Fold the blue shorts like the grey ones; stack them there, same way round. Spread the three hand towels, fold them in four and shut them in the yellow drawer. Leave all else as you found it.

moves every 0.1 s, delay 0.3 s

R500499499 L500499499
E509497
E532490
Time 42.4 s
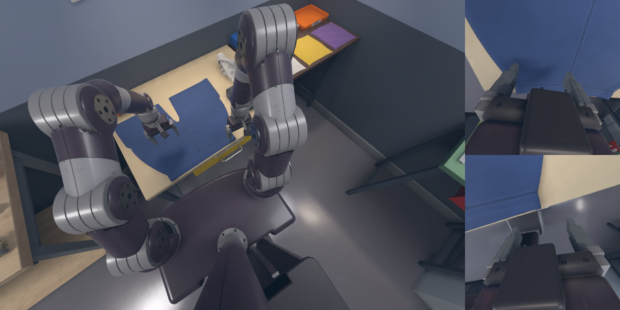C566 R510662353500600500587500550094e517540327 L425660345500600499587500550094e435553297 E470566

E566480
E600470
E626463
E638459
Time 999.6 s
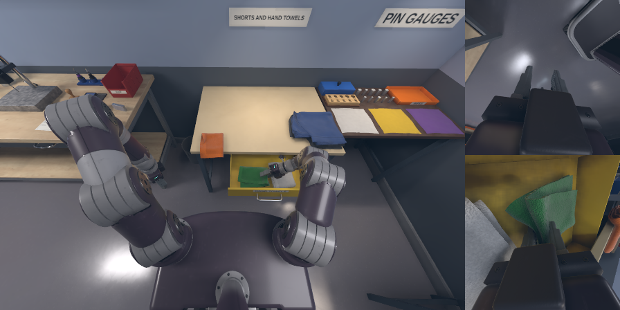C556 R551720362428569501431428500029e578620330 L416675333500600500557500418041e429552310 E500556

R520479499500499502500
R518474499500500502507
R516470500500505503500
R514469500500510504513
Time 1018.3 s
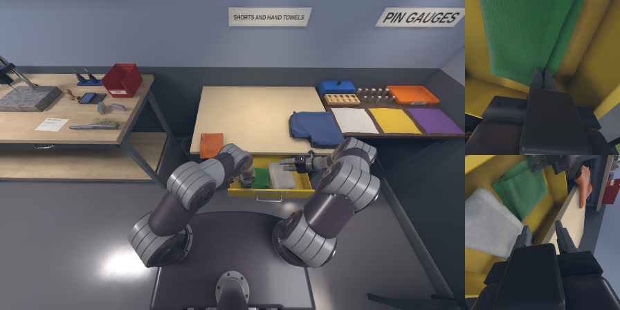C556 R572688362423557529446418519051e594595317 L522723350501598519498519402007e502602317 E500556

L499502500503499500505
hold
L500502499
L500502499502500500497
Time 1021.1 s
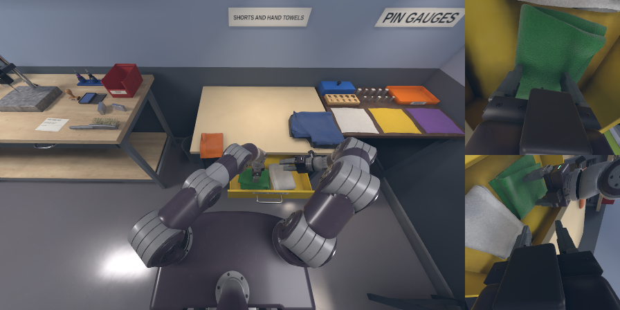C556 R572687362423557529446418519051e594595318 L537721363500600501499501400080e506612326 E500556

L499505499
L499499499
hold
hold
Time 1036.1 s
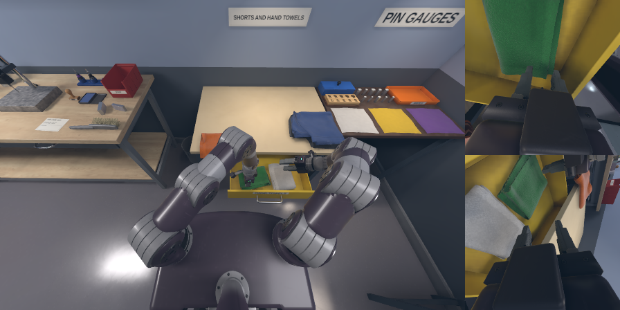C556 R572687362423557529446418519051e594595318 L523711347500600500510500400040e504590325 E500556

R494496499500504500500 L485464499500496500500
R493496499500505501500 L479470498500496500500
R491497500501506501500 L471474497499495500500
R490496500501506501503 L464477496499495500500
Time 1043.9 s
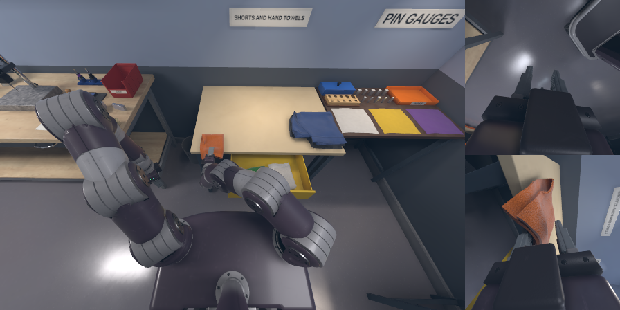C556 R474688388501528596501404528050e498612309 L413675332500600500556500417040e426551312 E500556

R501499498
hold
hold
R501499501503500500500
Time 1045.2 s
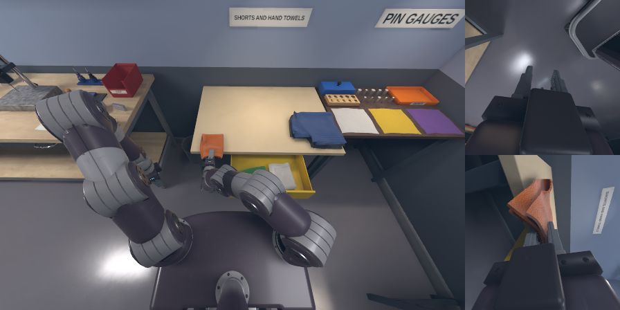C556 R474690388501517598500402517022e498619309 L413675332500600500556500417040e426551312 E500556

R501502499500500500493
R501500499500500500494
R501499499500500500494
R501499500500500500495
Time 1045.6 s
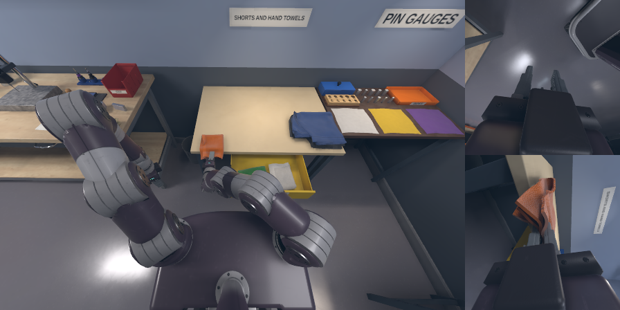C556 R474693387501517598500402517011e498622308 L413675332500600500556500417040e426551312 E500556

hold
hold
hold
hold
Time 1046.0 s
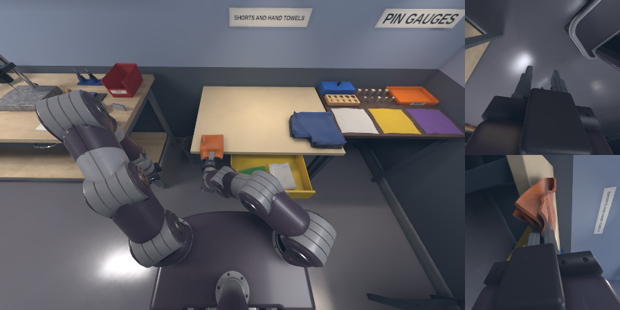C556 R474693388501518598500402518011e498622308 L413675332500600500556500417040e426551312 E500556

R500495500499500500540 L502498501500498500500
R500493500498500500540 L506498504500496500500
R501499494496500500527 L514497515500491500500
R501508487495500500520 L521496526500487500503
R501509481495500500500 L525495533500485500500
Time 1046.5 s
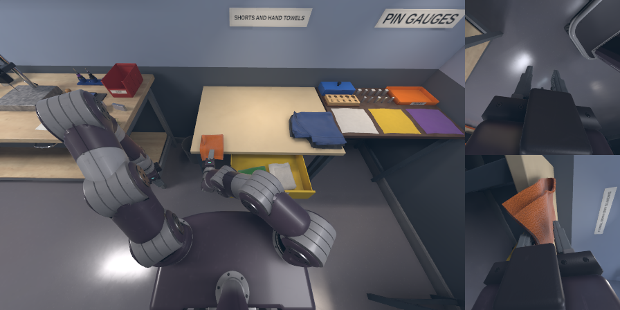C556 R474692388501519598500402519051e498621308 L413674333500600500558500419040e426551312 E500556

R501504478497500501500 L526495535500485500500
R501501478498500501500 L526496535500485499500
R502500480498500500500 L527497535501485499500
R503499483 L528499535501486499500
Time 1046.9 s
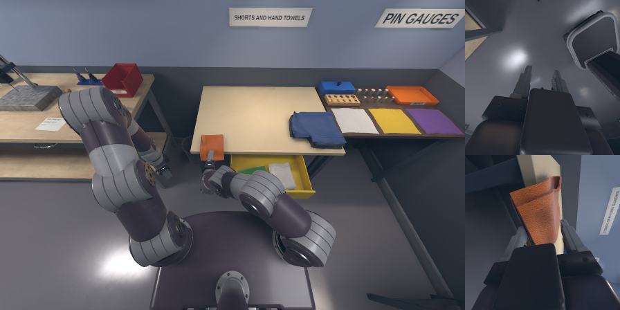C556 R474694382501525597500403525071e497618307 L421673344500600500572500430043e432552317 E500556

R505499485500500500503 L529500534501487500504
R507498486 L530500534501487500500
R509497486e503497492 L531500533501487499505
R510497487 L531501532501487499500
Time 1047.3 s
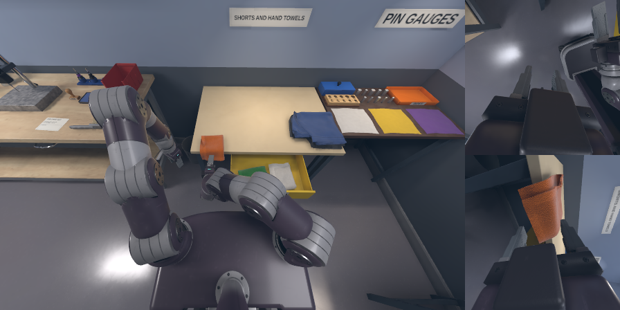C556 R474694374500527596500404527071e495615303 L432673359500600499585500447043e440555323 E500556

R512497489 L532502532501487499507
R514497491 L532503530501488499500
R516496493500501500503 L532504529501488500500
R519496495 L531506527501487500500
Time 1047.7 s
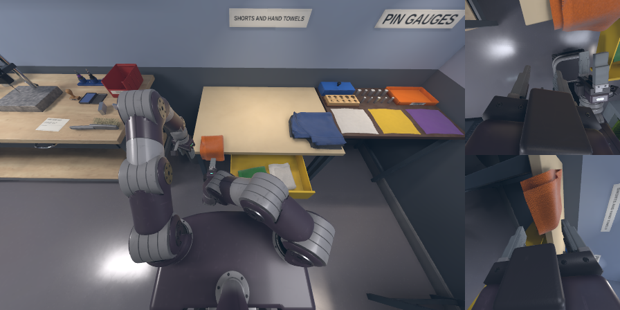C556 R478694369500527596500404527074e496614300 L445674373499600500593500464050e448561329 E500556

R523496496 L531509526500487499500
R529494497 L531514525501488499500
R533494497 L531519523501488499500
R531495498 L527519518501490500500
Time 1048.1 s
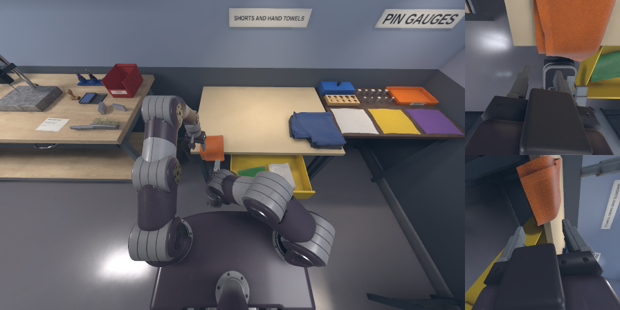C556 R484693366501527596500404527077e497611299 L457677384499600499598501481050e456568335 E500556

R525496498 L520515513501493500500
R514497498 L511508507501496499500
R505498499
hold
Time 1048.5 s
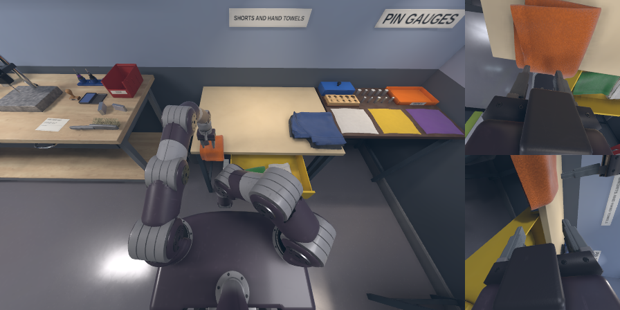C556 R497691365501528596500404528077e502607302 L469684393499600499600501497050e463581340 E500556

hold
hold
hold
hold
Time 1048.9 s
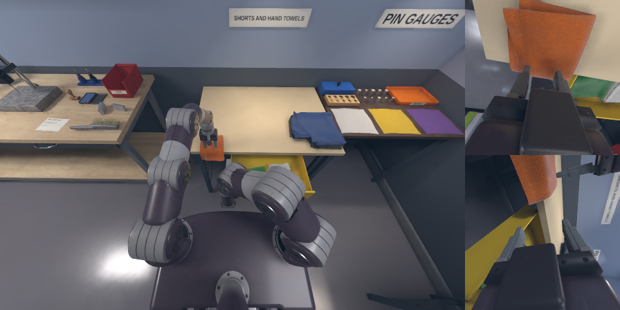C556 R499691365501527596500404527077e504607303 L470686395500600500600500499050e464584341 E500556

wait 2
L501501498
L502504498
L502505498500500501500
L502505498
L502504498
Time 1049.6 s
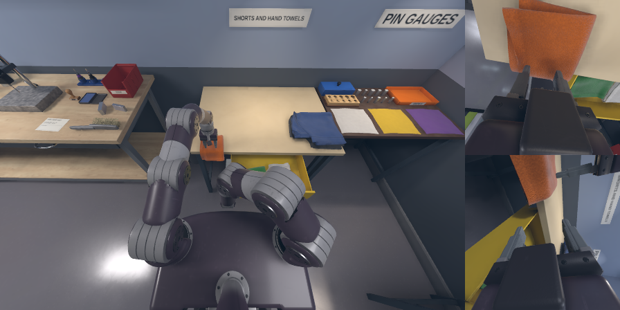C556 R499691365501527596500404527077e504607303 L471686394500600500600500499050e464584341 E500556

L501504499
L500504500
L500505499
L501505499
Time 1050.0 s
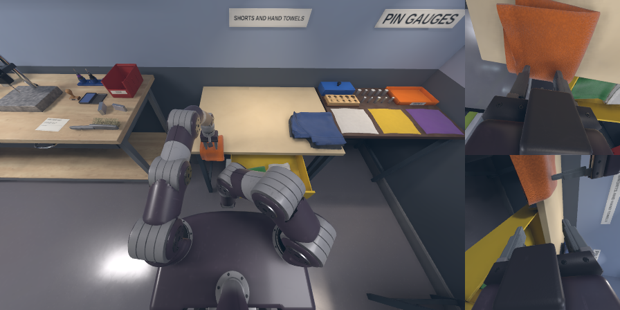C556 R499691365501527596500404527077e504607303 L471689394499600500600501499050e465586341 E500556

L501505499
L501505499
L500505499
L500498499
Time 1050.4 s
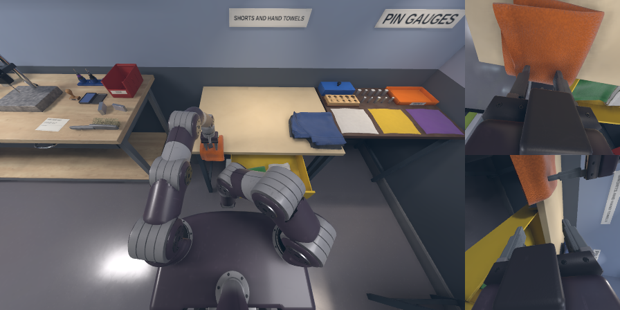C556 R499691365501527596500404527077e504607303 L471691394500600500600500499050e465588342 E500556

hold
L501498499
hold
hold
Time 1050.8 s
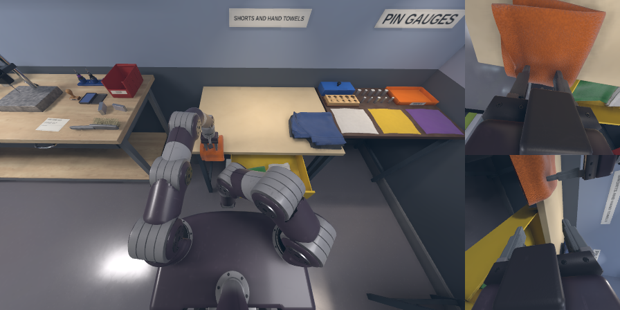C556 R499691365501527596500404527077e504607303 L471692394500600500600500499050e465588342 E500556

hold
hold
hold
L500500500
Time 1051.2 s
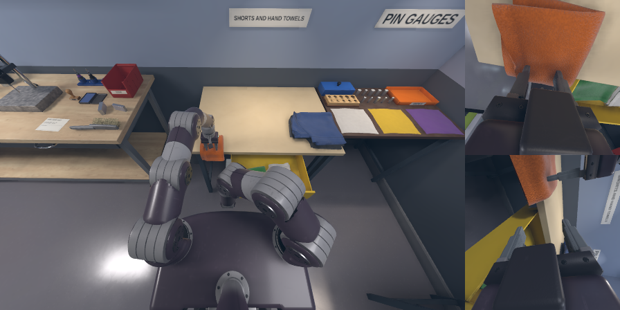C556 R499691365501527596500404527077e504607303 L471691394499600500600501499050e465588342 E500556

L500500502
L501499505501500499500
L501499509
L501500512501500500500
L502501513501500500500
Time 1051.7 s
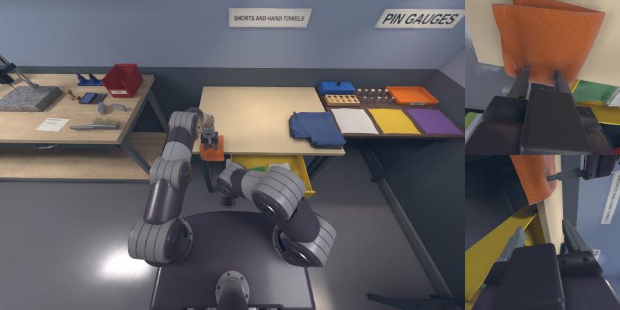C556 R499691365501527596500404527077e504607303 L471692394499600500600501499050e465589342 E500556

L502500514
L502499516502500500500
L501500515
L502500515502500500500
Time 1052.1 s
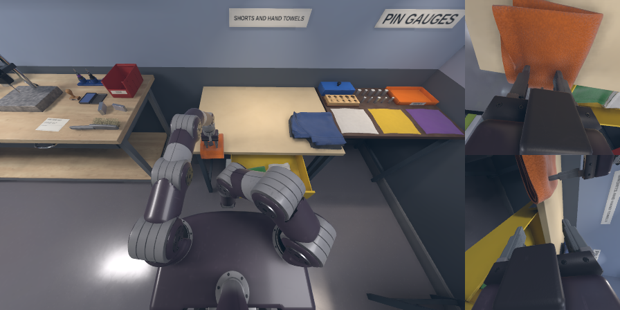C556 R499691365501527596500404527077e504607303 L471692399500600501600500499050e465593343 E500556

L501500513
L501500507
L501500502501500500500
hold
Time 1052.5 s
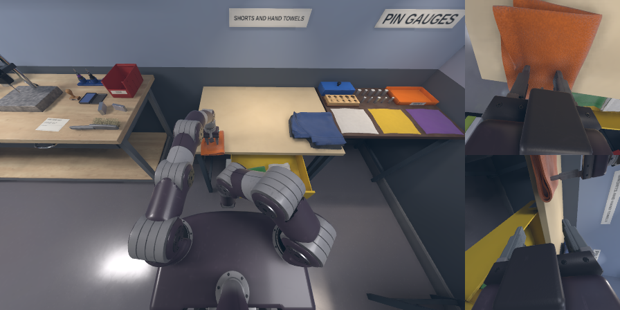C556 R499691365501527596500404527077e504607303 L472692406500600503600500499050e465600344 E500556

hold
hold
L500500498500501500500
L501500496500504500500
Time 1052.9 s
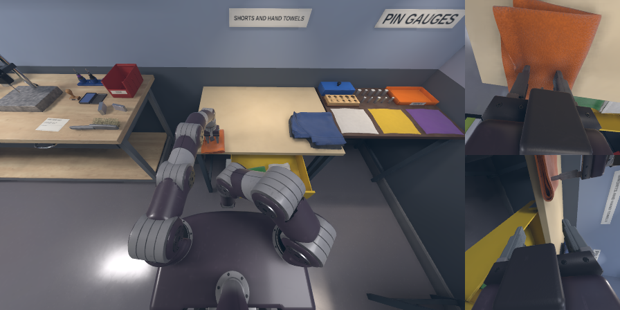C556 R499691365501527596500404527077e504607303 L472692408500600503600500499050e465603345 E500556

L501500494500508501500
L502500493500513501500
L502499493500515501500
L502500494500516501500
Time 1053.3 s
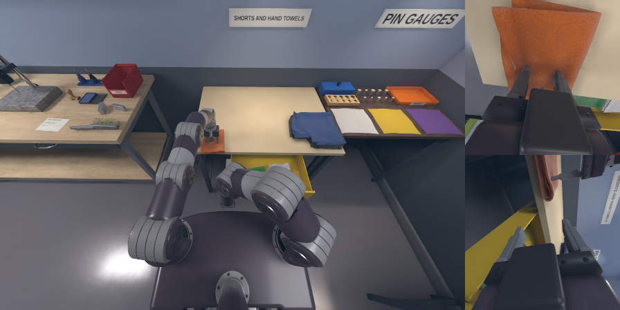C556 R499691365501527596500404527077e504607303 L472692407500600503600500495050e465602344 E500556

L501500496500517501500
L501500497500517500500
L501499497500516500500
L501499498500516501500
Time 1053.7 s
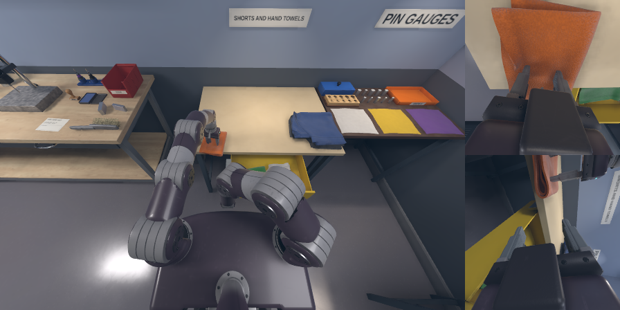C556 R499691365501527596500404527077e504607303 L473692405500600504596501474050e465599344 E500556

L502500498500517501500
L502500498500517501500
L502499498500517501500
L501500498500516501500
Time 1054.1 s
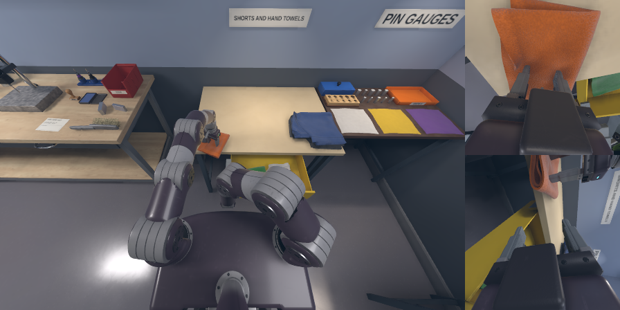C556 R499691365501527596500404527077e504607303 L473692405500600504587502451050e465598344 E500556

L501500497499516500500
L501500497499516500500
L501500498500517501500
L501500498500517501500
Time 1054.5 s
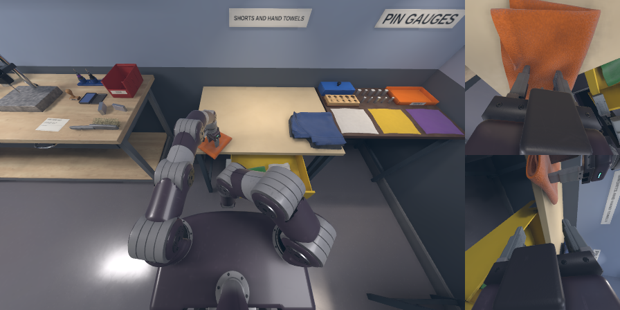C556 R499691365501527596500404527077e504607303 L473692404500600503573502432050e466597344 E500556

L502499497500517501500
L501500497500516500500
L501500497500516500500
L501499497500516501500
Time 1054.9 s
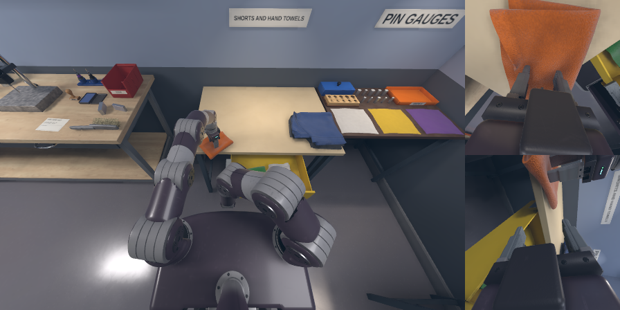C556 R499691365501527596500404527077e504607303 L474692404500600502554502416050e466597344 E500556

L502499497500516501500
L502500497500516500500
L501500496499517500500
L501500495499517501500
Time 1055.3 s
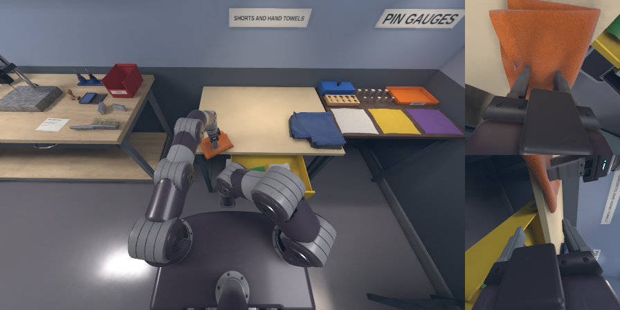C556 R499691365501527596500404527077e504607303 L474692403500600502533502406050e466596344 E500556

L501500494500515501500
L501499494500512500500
L501499495499509500500
hold
